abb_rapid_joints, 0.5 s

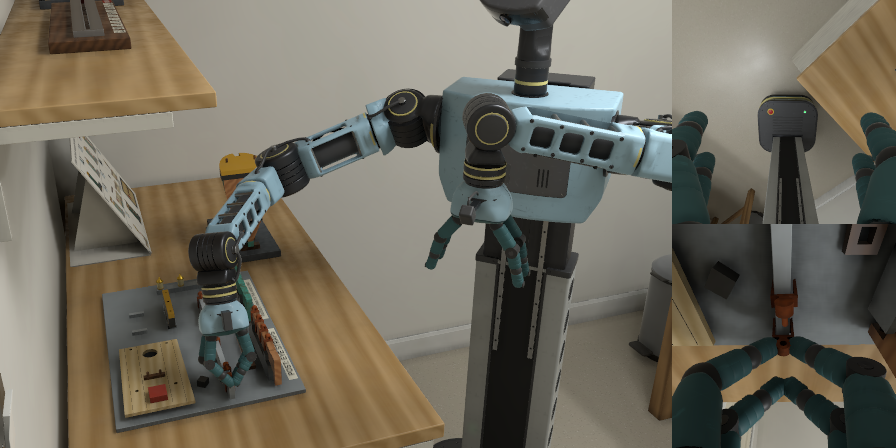R joints 52 56 -57 72 -97 66 53, 575 -361 54, 26 25 -93, -70 71 0, 5, tips 18 -11 129, 19 10 130, -19 5 130, -19 -5 130. L joints 104 18 -84 83 -78 101 -23, 473 29 311, 0 0 -100, 0 -100 0, 112, tips 19 66 131, 19 -66 131, -19 -66 131, -19 66 131. Torso joints 760. Base. Camera 1444 268 822, -82 -40 -41, -44 90 -1
T_ROB_R: MoveAbsJ [51.9,56.0,-57.3,72.4,-96.9,66.1,53.5], vmax, fine, tool0;
T_ROB_R: g_MoveTo 5.1;
T_ROB_R: Set_thumb [18.2,-11.0,129.5];
T_ROB_R: Set_index [18.6,10.3,129.8];
T_ROB_R: Set_middle [-18.6,4.9,129.7];
T_ROB_R: Set_ring [-18.6,-5.3,130.0];
T_ROB_L: MoveAbsJ [104.3,17.8,-84.4,83.4,-77.5,101.3,-22.6], vmax, fine, tool0;
T_ROB_L: g_MoveTo 111.7;
T_ROB_L: Set_thumb [18.6,66.1,131.0];
T_ROB_L: Set_index [18.6,-66.1,131.0];
T_ROB_L: Set_middle [-18.6,-66.1,131.0];
T_ROB_L: Set_ring [-18.6,66.1,131.0];
Set_torso [760.3];
Set_base [0.0,0.0,0.0];

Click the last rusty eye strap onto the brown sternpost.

T_ROB_R: MoveAbsJ [55.6,62.6,-56.9,84.3,-95.3,71.4,60.8], vmax, fine, tool0;
T_ROB_R: g_MoveTo 0.0;
T_ROB_R: Set_thumb [18.2,-0.9,126.2];
T_ROB_R: Set_index [18.6,-5.0,123.0];
T_ROB_R: Set_middle [-18.6,-9.6,121.7];
T_ROB_R: Set_ring [-18.6,9.7,122.0];
T_ROB_L: MoveAbsJ [104.2,17.9,-84.5,83.6,-77.5,101.2,-22.5], vmax, fine, tool0;
Set_base [-0.1,0.0,0.0];
